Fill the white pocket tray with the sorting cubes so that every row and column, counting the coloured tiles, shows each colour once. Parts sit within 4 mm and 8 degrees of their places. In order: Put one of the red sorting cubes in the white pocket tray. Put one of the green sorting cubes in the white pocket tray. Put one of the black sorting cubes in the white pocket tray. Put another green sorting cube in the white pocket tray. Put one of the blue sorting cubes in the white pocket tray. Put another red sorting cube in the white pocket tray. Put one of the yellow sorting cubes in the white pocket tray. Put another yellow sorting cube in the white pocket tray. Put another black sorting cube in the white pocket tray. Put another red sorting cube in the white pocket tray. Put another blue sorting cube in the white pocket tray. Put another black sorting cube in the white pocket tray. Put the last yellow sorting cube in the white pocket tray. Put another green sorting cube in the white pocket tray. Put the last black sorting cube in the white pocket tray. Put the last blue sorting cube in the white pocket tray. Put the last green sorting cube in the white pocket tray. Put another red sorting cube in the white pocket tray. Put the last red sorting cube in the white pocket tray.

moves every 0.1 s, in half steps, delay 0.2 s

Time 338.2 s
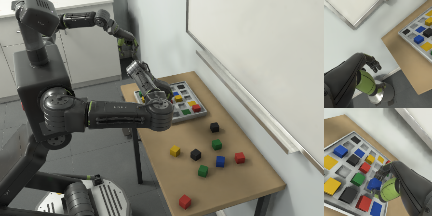C538 R494713535500600500595500531025t515527624i524566625m506567625r490543555l478542551e494666453 L453691614500600499405500469037t515479624i523427625m506427625r490459566l479461559e356652624

R499524497
R498512499
hold
R499498497
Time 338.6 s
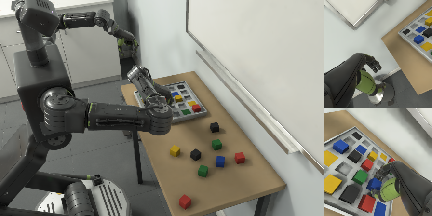C538 R495719535499600500595501531025t515527624i524566625m506567625r490543555l478542551e494670453 L453691614500600499405499469037t515479624i523427625m506427625r490459566l479461559e356652624

hold
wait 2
Rt500511498i499495499m500495499
R498500499t499500500i500499500m500499500
Rt500498500i500502500m500502500
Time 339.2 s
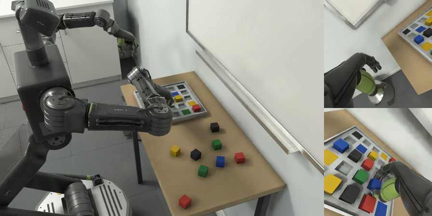C538 R495719535500600500595500531025t515527624i524566625m506567625r490543555l478542551e494670452 L453691614500600499405499469037t515479624i523427625m506427625r490459566l479461559e356652624

R500496496t500496500i500504500m500504500
R505482487
R510468476
R519464454500496500500i500501500m500501500r500499502l500499501e506476448
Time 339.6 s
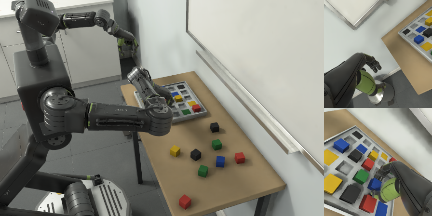C538 R495719535499600500595500531032t515523624i524569625m506570625r490543555l478542551e494669452 L453691614500600499405499469037t515479624i523427625m506427625r490459566l479461559e356652624

R527468433500490500500i500501500m500501500r500498506l500498505e503472424
R536476417500488500500r500498504l500499504e496476403
R539486410500486500500r500498507l501499506
R540492408500486500500
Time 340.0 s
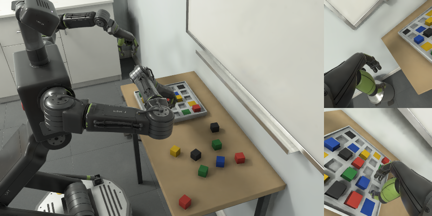C538 R500712524500600500593500535035t514522624i524571625m507571625r490542559l478540554e494664436 L453691614500600499405499469037t515479624i523427625m506427625r490459566l479461559e356653624

R540498406500486500500r500499505l501499504
R542498407500484500500r500500502l500500502
R540498406500484500500l500500501
R540498406500486500500e449482408
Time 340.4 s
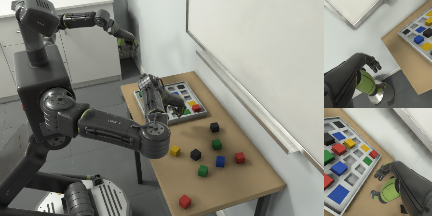C538 R509711504500600500589500545035t514522624i524571625m507572625r490540565l479539559e488663412 L453691614500600499405500469037t515479624i523427625m506427625r490459566l479461559e356653624

R540500408500486500500
R542500409500486500500
R541502411500486500500
R537506416500486500500
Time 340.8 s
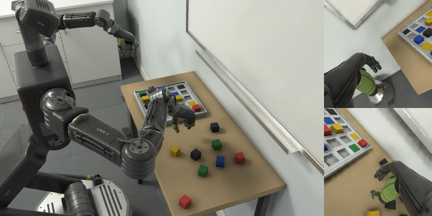C538 R518711484500600500583500555035t514522624i524571625m507572625r490540566l479539559e476660394 L453691614500600499405499469037t515479624i523427625m506427625r490459566l479461559e356653624

R532510427500486500500
R525514445501488498500
R517516464501492498500
R508512480500496500500
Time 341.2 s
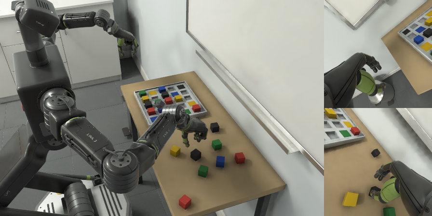C538 R526713468500600500577500564035t514522624i524571625m507572625r490540566l479539559e468659386 L453690613500600499405500469037t515479624i523427625m506427625r490459566l479461559e356653624

hold
hold
hold
hold
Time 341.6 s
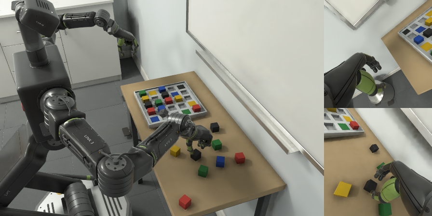C538 R528715464500600501575500566035t514522624i524571625m507572625r490540566l479539559e467659385 L453691614500600499405500469037t515479624i523427625m506427625r490459566l479461559e356653624

R497504501497500501500t501497500i500503500m500503500
R495512502
R496522500
R498526499t500499500
R500518500
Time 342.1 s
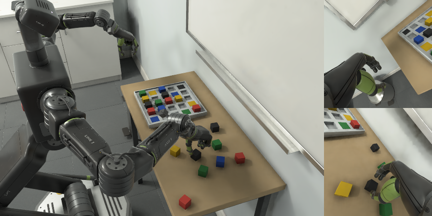C538 R527717464499600499575501566040t515519624i524574625m507574625r490540566l479539559e467660385 L453691614500600499405500469037t515479624i523427625m506427625r490459566l479461559e356653624

R500506500
hold
hold
Rt500506500i500494500m500494500
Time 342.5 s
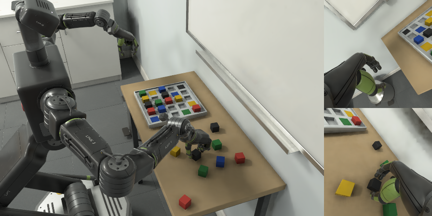C538 R527721464499600499575501566041t515519624i524574625m507575626r490540566l479539559e468660385 L453691614500600499405500469037t515479624i523427625m506427625r490459566l479461559e356653624

R498500499t500503500i499499500m500498500
Rt500510498i499496499m500495498r500500499l500500499
Rt500504500i500495500m500494500r500500501l501500500
Rt500503500i500496500m500495500r500500501
Rt500496501i500500501m500502501l500500501
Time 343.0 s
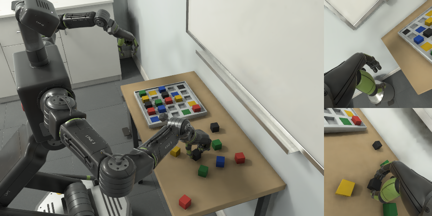C538 R527721464499600499575501566030t515526624i523571625m507570625r490540565l479539559e468660385 L453691614500600499405500469037t515479624i523427625m506427625r490459566l479461559e356653624

Rt501507499i500499500m500499499r500500499l500500499
R500496500t501516496i499494498m499495498r500500497l500500497
R496480505t502523493i499489497m499489496
R492460514500502500500t501519494m499489496r500500497l501500497
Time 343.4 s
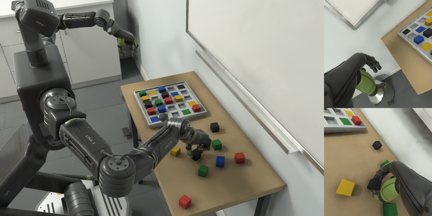C538 R527721464499600499575501566027t516527624i524569626m506569625r490540565l479539558e468660385 L453691614500600499405500469037t515479624i523427625m506427625r490459566l479461559e356653624

R482448534500506500500i499489497m500489496r500500497l501501498
R474448554500510500500r500500497l501501498e523488518
R464458572500514500500r500500497l500500498e538490535
R459470585500516500500t501519494r500500497l500500498
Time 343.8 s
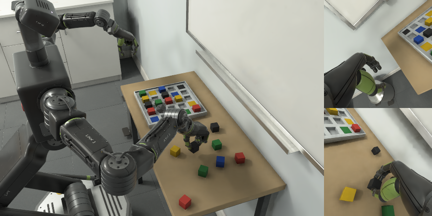C538 R524711471499600500578501563025t515528624i524568625m506568625r490540561l479540555e470659388 L453690613500600499405500469037t515479624i523427625m506427625r490459566l479461559e356653624

R456484592500516500500
R455492594500516500500r500501498l500501498
R454498591500518500500
R454498591500518500500e554508595
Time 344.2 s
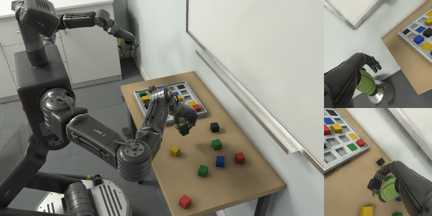C538 R515707490499600499585501553025t515528624i524568625m507568625r491540558l479540553e482659401 L453691614500600499405499469037t515479624i523427625m506427625r490459566l479461559e356653624

R453500593500516500500t502519494r499501499l500501499e549504607
R454502591500516500500e542504610
R458506582500516500500e530510605
R465510570501516498500r500501499e521510593
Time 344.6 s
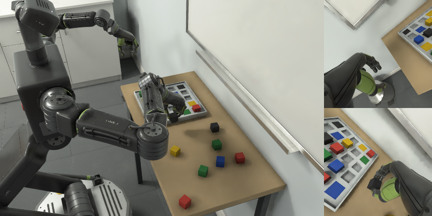C538 R505708510499600499591501541025t515528624i524568625m507568625r490541557l478541551e492661423 L453691614500600499405499469037t515479624i523427625m506427625r490459566l479461559e356652624

R473516551502514501500
R482516534502510501500
R491510516
hold
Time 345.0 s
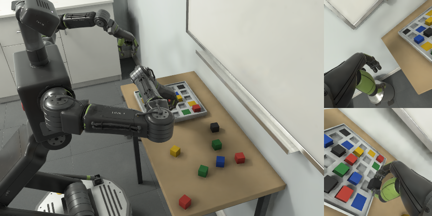C538 R499711523499600500595501532025t515528624i524568625m507568625r490542556l478542551e495664440 L453691614500600499405499469037t515479624i523427625m506427625r490459566l479461559e356653624

hold
hold
R499516497498500499500
R500532496
R500534496
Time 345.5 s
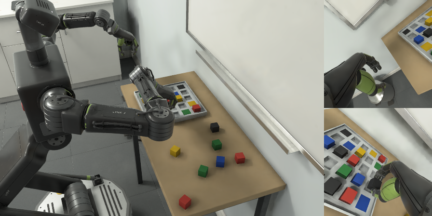C538 R498712524500600500595500531025t515528624i524568625m507568625r490542556l478542551e495665441 L453691614500600499405500469037t515479624i523427625m506427625r490459566l479461559e356653624

R500526496
R499512497
hold
hold
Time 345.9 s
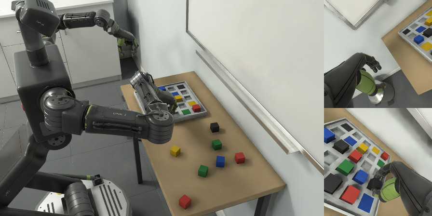C538 R498719523500600499595501531025t515528624i524568625m507568625r490542556l478542551e494668440 L453691614500600499405499469037t515479624i523427625m506427625r490459566l479461559e356653624

R499500497t501515496i499492498m499492497r500501499
Rt500505499i500497499m500497499r500501500
R499500497t500499500i500501500m500501500r500499500
R499496497t500497500i500503500m500503500r500499500
R501482487t500497500i500504500m500504500
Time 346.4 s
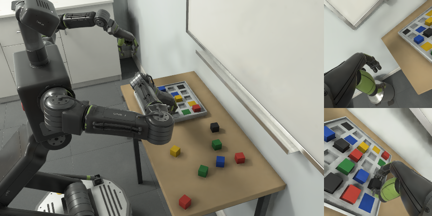C538 R498719523500600499595501531026t515527624i524568625m506568625r490543556l478542551e494668440 L453691614500600499405499469037t515479624i523427625m506427625r490459566l479461559e356653624

R504468474500498500500
R507466451500490500500t500497500r500499502l500499501e496472440
R509470430500482500500r500499504l501497503
R513476415500474500500t500498500l500498505
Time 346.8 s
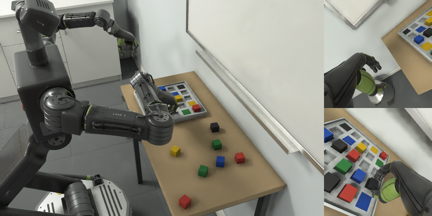C538 R499715520500600499594501533033t515524624i524572625m507572625r490542556l478542551e494665434 L453691614500600499405499469037t515479624i523427625m506427625r490459566l479461559e356652624

R514484407500470500500r500500506l500499503
R516490403500470500500t500499500i500501500l500500502
R516496403500470500500r500500504l501500502
R514500402502468501500
